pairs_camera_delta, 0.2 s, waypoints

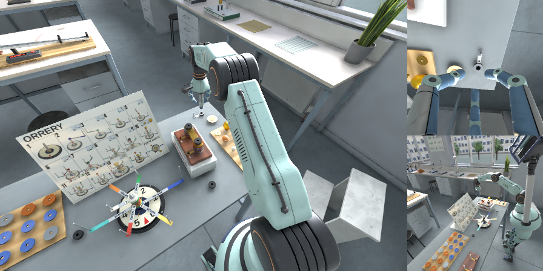R -17 -172 894, 1 63 78, -14 -77 63, 43, tips 0 -30 147, 25 14 146, -26 14 147. Base. Camera 1541, 0 -63 -78

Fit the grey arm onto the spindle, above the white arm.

position x=+5 y=+16 z=+46 rotation rx=+0.5 ry=+3.1 rz=+3.9 grip=-1 thumb thumb_x=+0 thumb_y=+0 thumb_z=-1 index index_x=+0 index_y=+0 index_z=-1 middle middle_x=+0 middle_y=+0 middle_z=+0 | base forward=+0 left=+0 turn_left=+0.0
